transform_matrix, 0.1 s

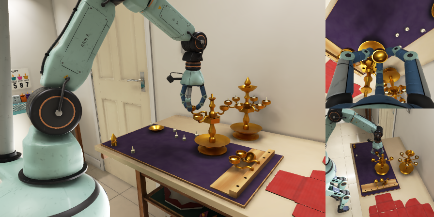R 456 -128 194, -1 7 -100, 97 26 1, 32, tips 0 -24 146, 21 12 145, -21 12 145. Base. Camera -299 -571 418, 76 60 -25, 60 -79 -6
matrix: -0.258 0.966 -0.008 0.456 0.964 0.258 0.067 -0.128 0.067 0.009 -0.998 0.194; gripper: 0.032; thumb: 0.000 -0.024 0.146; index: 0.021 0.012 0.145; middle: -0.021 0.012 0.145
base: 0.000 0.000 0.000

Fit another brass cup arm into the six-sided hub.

matrix: -0.257 0.966 -0.017 0.456 0.964 0.258 0.065 -0.127 0.067 0.001 -0.998 0.194; gripper: 0.017; thumb: 0.000 -0.014 0.142; index: 0.007 0.004 0.139; middle: -0.008 0.005 0.139
